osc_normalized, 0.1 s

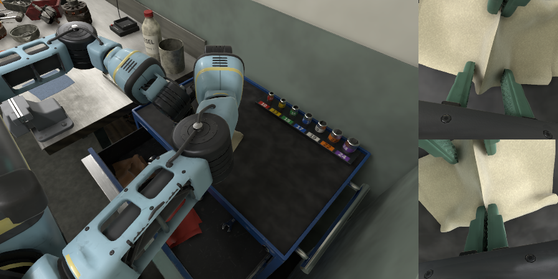R 586 2 203, 0 0 -100, 0 100 0, 2. L 511 -2 175, 41 -1 -91, -2 -100 0, 34. Base. Camera 188 -381 761, 44 45 -78, 73 -69 1

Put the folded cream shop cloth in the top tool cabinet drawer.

[0.000, 0.000, 0.000, 0.000, 0.000, 0.000, 1.00, 0.002, -0.027, -0.016, 0.000, 0.000, 0.000, 0.37, 0.000, 0.000, 0.000]
